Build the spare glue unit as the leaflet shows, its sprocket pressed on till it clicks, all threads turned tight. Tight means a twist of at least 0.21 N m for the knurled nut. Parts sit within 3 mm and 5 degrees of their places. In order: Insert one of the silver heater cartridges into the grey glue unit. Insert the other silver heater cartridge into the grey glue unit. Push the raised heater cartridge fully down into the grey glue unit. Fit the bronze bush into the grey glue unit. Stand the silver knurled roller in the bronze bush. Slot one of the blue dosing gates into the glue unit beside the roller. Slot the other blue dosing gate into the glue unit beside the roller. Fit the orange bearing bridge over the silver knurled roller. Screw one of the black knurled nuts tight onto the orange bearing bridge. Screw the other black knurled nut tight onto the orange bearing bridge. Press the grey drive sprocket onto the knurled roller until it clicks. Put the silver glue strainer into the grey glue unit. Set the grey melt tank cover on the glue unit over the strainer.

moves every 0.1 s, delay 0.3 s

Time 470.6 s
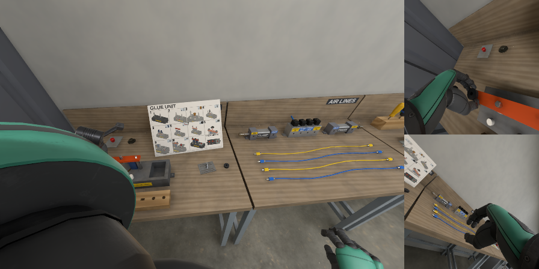C540 R587621283529571565510431571019t515530624i524564625m506564625r490540566l478539559e614562173 L391628360500600499571499429023t516471624i524433625m506433625r490460565l479461558e412593259 E534540

L502499500501554499500r500500497l500500498
L502499500500555499500m500510496l500500498e488486527
L503499499499556499500t500490497i500507498m500505498r500500499l500500499
L504499498499557498500t498498499i501504499m499500500r500500501l500500501
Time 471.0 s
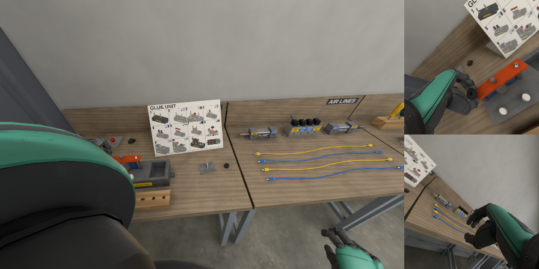C540 R587621282529571565510431571019t515530624i524564625m506564625r490540566l478539559e614561173 L390628360499600499487499401021t516471624i524434625m506435625r491460561l479461555e399578255 E534540

L505499496499547498500t497500500i502505499m500497501r500500502
L506498494499525499500t498500500i503506499m500494502
L506498491498509499500t499500500i504505499m500495501
Lt499500499i502504499m500496500
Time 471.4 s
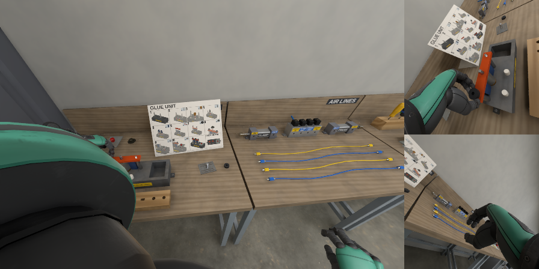C540 R587621282529571564510431571019t515530624i524564625m506564625r490540566l478539559e614561172 L390627361499600501426500433025t518473624i520427626m506438624r491460560l479461554e396574268 E534540

L503499491i503503499
L501500497499490500500t501499499
L500503501499468501500i501499500m500499500
L500502502499452500500l500500501
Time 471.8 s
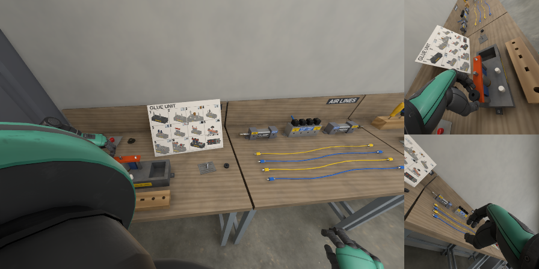C540 R587621282529571564510431571019t515530624i524564625m506564625r490540566l478539559e614561172 L390627360500600501413500450030t515476625i523431625m506432625r491460561l479461555e395572273 E534540

L500500500500446500500t500501500r500500502l500500502
L500499499501445501500e514518465
L500499500501446501500e520524476
L500499501501446500500i500499500r500500502l500500501
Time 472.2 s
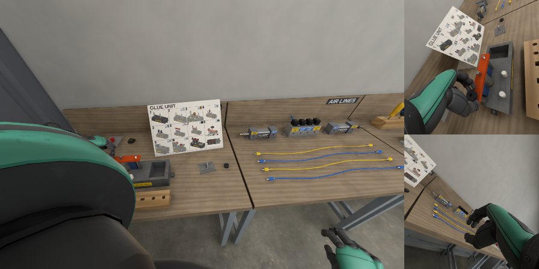C540 R587621282529571564510431571019t515530624i524564625m506564625r490540566l478539559e614561172 L391627359500600499440499420030t516475624i524431625m506430625r491460561l479461555e397576263 E534540

L500500502501445501500t500501501m500499500l500500502
L499499502501444501500r499500502
L499499501501444501500
L500499500500444501500t500496500i500504500m500504500r499500501l500500501
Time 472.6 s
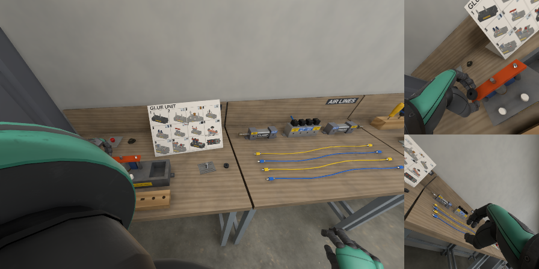C540 R587621283529571565510431571019t515530624i524564625m506564625r490540566l478539559e613561173 L390627359501600499526499403031t515476624i524430625m506430625r491460564l479461557e406587253 E534540

L500499500499444501500t500495500
L500498501499461501500t500495500i500504500m500505500
L500499501499504501500t500498500i500501500m500501500e496498498
L500501500499540500500t500492498i499503499m500503499r500499499l501500499
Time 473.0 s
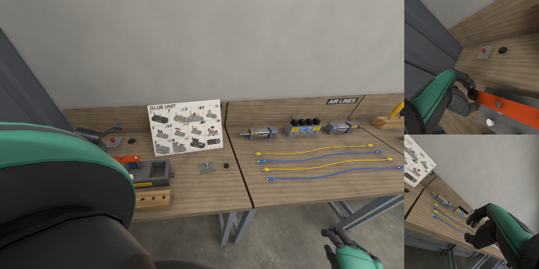C540 R587621283529571565510431571019t515530624i524564625m506564625r490540566l478539559e613561173 L390627360501600501589500454029t515475624i524431625m506431625r490460565l478461559e418597266 E534540

L500500498499553500500t501484495i499507498m500507497r500500497l501500497e475482462
L500500498500555500500t501479493i499509497m500510496
L501500500500556500500t500482494i499509498r500500497
L501500500500556499500i499510497m500511496r500500497l501499498
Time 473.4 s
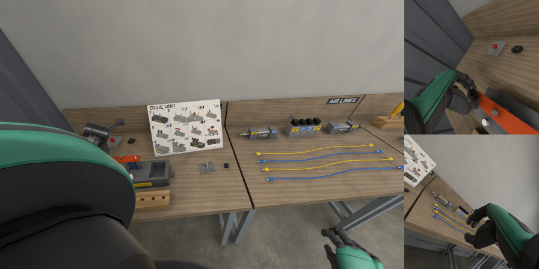C540 R587621282529571564510431571019t515530624i524564625m506564625r490540566l478539559e613561172 L390627360500600500586500448024t516472624i524433625m506433625r490460565l478461559e415596263 E534540

L501500500500555499500i499509498l501499498
L501500500500554499500r500500497l501499498e480478513
L501500500500555499500t500482494r500499497l500500498
L502500500500555499500t500488497i499505499m500507498r500500499l500500499
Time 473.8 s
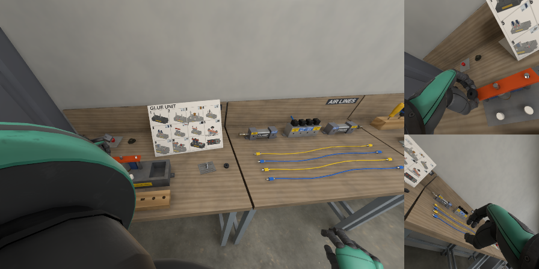C540 R587621283529571565510431571019t515530624i524564625m506564625r490540566l478539559e614562173 L390628360500600499521499402021t516470624i524435625m506433625r490460562l479461556e404585253 E534540

L502499500500556499500t500497500i500501500m500502500r500500501l500500501
L502499501500542499500t501500500i500499500m500499500
L502499501500501500500t501500500i500497500m500498500
L501500500500463501500t499500499i500496500m500497500
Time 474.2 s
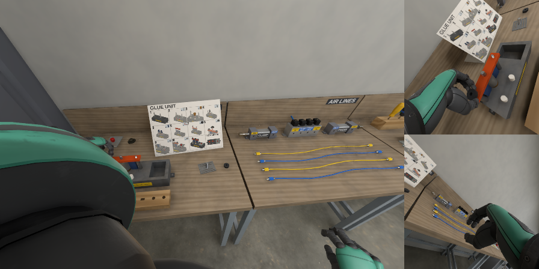C540 R587621282529571565510431571019t515530624i524564625m506564625r490540566l478539559e614561173 L390627360500600500436499424021t515471624i524436625m506434625r490460559l479460553e396575267 E534540

L501500499500446500500t499500499i500496500m500496500
L501499500501444500500i500498500m500498500e514520463
L500499501501444501500e521525474
L500499502501443501500t500502500r500500502l500500501
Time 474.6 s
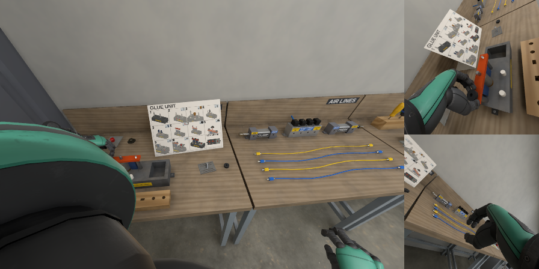C540 R587621282529571565510431571019t515530624i524564625m506564625r490540566l478539559e614561172 L390627359500600499444499417026t516474624i524433625m506432625r490460561l479460555e397577260 E534540

L500498502502443501500i500499500
L499498501502443501500l500500501
L499497501502443501500
L500497501501443501500t499498501i500502501m500503501r500500504l501501504
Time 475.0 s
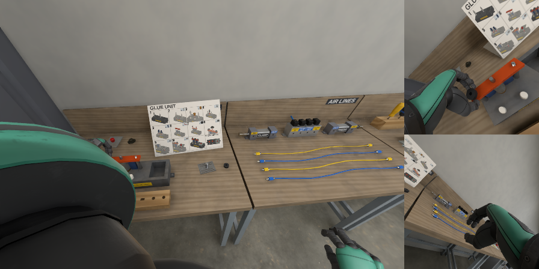C540 R587621283529571565510431571019t515530624i524564625m506564625r490540566l478539559e613562173 L391628359501600498523498403029t516474624i524432625m506430625r490460561l478460555e406587253 E534540

L500498501501443501500t499497501m500504501
L500498501501457501500t500496500i500498500m500504500
L500498501500498501500t500496499i500502499
L500499500500536501500t501490498i499505499m500505498r500499498l500500498e481490471
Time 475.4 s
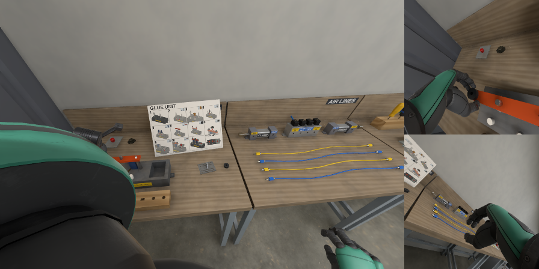C540 R587621283529571565510431571019t515530624i524564625m506564625r490540566l478539559e613562173 L391628360501600499582499442030t515475624i524431625m506431625r490460563l478460557e415596262 E534540

L500499499500553501500t502483495i499510498m500508496r500500497
L500499499500556500500t501480494i499510498m500510496l501500497
L500499500500556500500i499511497m500511496r500500497l501500497
L501499501501555499500r500500497
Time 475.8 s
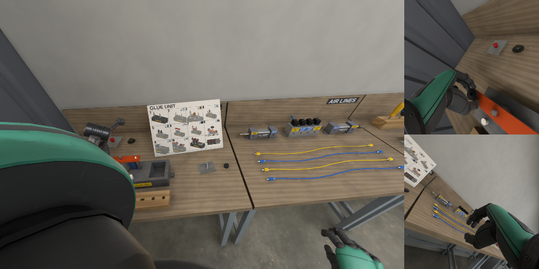C540 R587621282529571564510431571019t515530624i524564625m506564625r490540566l478539559e613561172 L390628359501600499587499450024t516472624i524433625m506433625r490460566l479461559e416596263 E534540

L502499501501555499500t500482494r500500497l500500498
L502499500500556499500r500500497l500500498
L502499500500556499500
L502499500500556499500t501487497i499506499m500507498
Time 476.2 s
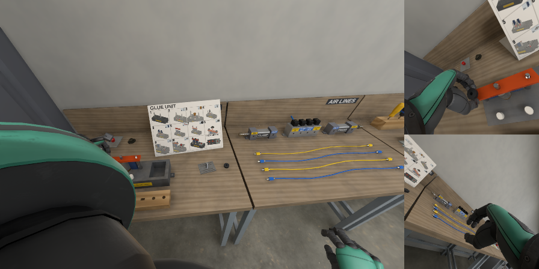C540 R587621282529571565510431571019t515530624i524564625m506564625r490540566l478539559e614561173 L390628360500600499522499403021t516470624i524434625m506434625r490460562l479461556e405586253 E534540

L502499500500556499500t501497500i500501500m500502500r500500501l500500501
L502499500501542499500t501500500i500499500m500499500
L502499500501500499500t501500500i500498500m500498500
L502500500500463500500t500500499i500497500m500497500
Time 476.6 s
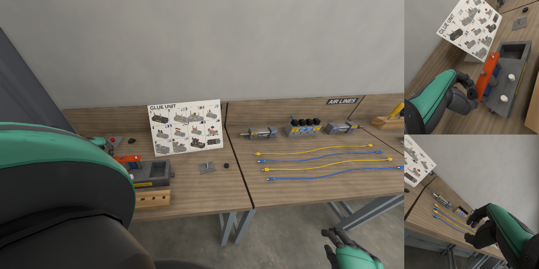C540 R587621282529571565510431571019t515530624i524564625m506564625r490540566l478539559e614561173 L390627360499600499443499418022t514471624i524435625m506434625r490460559l479461554e397576262 E534540

L501500498500447500500t500500499i500496500m500496500
L501499499501444500500t500501499i500496500e513518462
L501499501501443501500e522526473
L500499502501443501500i500501500
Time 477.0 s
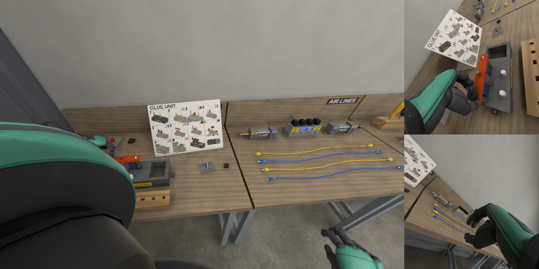C540 R587621282529571565510431571019t515530624i524564625m506564625r490540566l478539559e613561172 L390627360500600499444499417027t515474624i524433625m506432625r490460561l479461555e397577260 E534540

L499498502501444501500i500501500r500500501
L499498501501444501500t500501500i500500501r500500502l500500502
L500498500501444501500i500499500r500499503
L500498500501444501500t500498501i500503500m500504500r500500505l500500504
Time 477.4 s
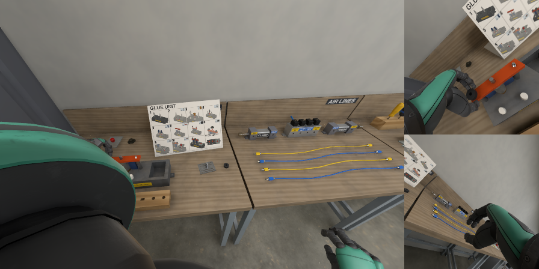C540 R587621282529571565510431571019t515530624i524564625m506564625r490540566l478539559e613562173 L390628359501600499524499403030t515475624i524431625m506429625r490460561l479461555e407588253 E534540

L500499500500444501500t500497501i500505500m500505500
L500499501500451501500t500496500
L500498501500472501500t500499500i499500500m500500499
L500499499499491501500t501494498i499502499m500502499r499499499l501500499
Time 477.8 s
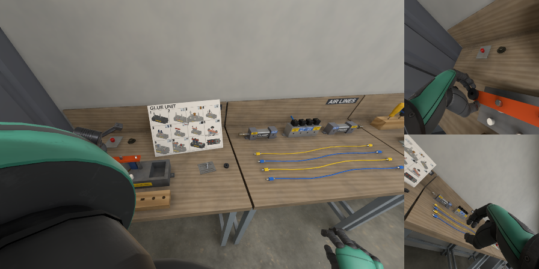C540 R587621283529571565510431571019t515530624i524564625m506564625r490540566l478539559e613562173 L390627360501600500588499452029t515475624i524431625m506431625r491460565l478461558e419598266 E534540

Lt502486496i499505498m500506498r500500497l501500497
L500499499500500500500t502480494i499509497m500509497
L500499500500507500500r500500497
L500500501500527500500t502481494i499510497m499508497r500500497l500500498
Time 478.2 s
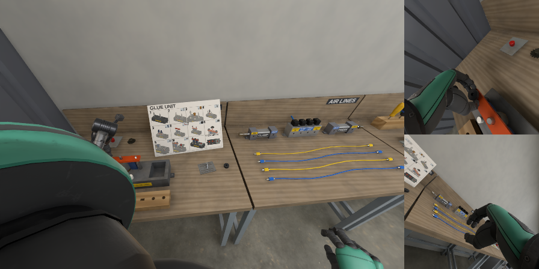C540 R587621282529571564510431571019t515530624i524564625m506564625r490540566l478539559e613562172 L390627359500600500599500485025t514473624i523433625m506433625r490460566l479461559e422599272 E534540

L500500501500546500500l500500498e478490463
L500499500500554500500r500500497l500499498
L501500500500556500500r500500497l501499498
L501501501500556499500
